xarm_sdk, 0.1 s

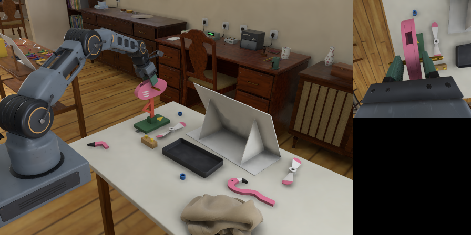R 706 210 1031, 42 1 -91, 1 -100 -1, 45. Base. Camera -167 -838 1556, 62 62 -47, 71 -71 1
arm.set_servo_cartesian([705.6, 210.3, 1030.9, -179.5, -25.1, 0.2])
arm.set_gripper_position(404)
base.move(0.0, 0.0, 0.0)

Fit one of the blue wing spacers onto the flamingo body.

arm.set_servo_cartesian([705.6, 210.4, 1040.8, -179.5, -25.2, 0.1])
base.move(0.1, 0.0, 0.0)
